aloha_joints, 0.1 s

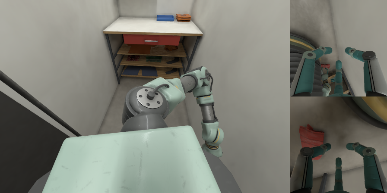R joints -12 29 -32 64 40 -48 4, 158 -343 145, 0 0 -100, 89 45 0, 46, tips 0 -31 147, 27 16 146, -27 15 147. L joints 75 41 -127 109 44 -39 -59, 434 156 444, 27 -32 -91, 96 21 21, 40, tips 0 28 147, 24 -14 146, -24 -14 146. Torso joints 109. Base. Head 84 48. Camera 31 78 1142, 7 66 -74, 99 -11 0
[1.313, 0.716, -2.211, 1.906, 0.763, -0.680, -1.024, 0.28, 0.000, 0.028, 0.147, 0.024, -0.014, 0.146, -0.024, -0.014, 0.146, -0.203, 0.511, -0.559, 1.123, 0.692, -0.837, 0.065, 0.33, 0.000, -0.031, 0.147, 0.027, 0.016, 0.146, -0.027, 0.015, 0.147, 0.109, 0.000, 0.000, 0.000, 1.465, 0.839]

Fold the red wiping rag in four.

[1.313, 0.716, -2.211, 1.905, 0.763, -0.679, -1.024, 0.28, 0.000, 0.028, 0.147, 0.024, -0.014, 0.146, -0.024, -0.014, 0.146, -0.248, 0.501, -0.480, 1.130, 0.695, -0.835, 0.195, 0.33, 0.000, -0.031, 0.146, 0.027, 0.016, 0.146, -0.027, 0.016, 0.147, 0.109, 0.000, 0.000, 0.000, 1.464, 0.840]
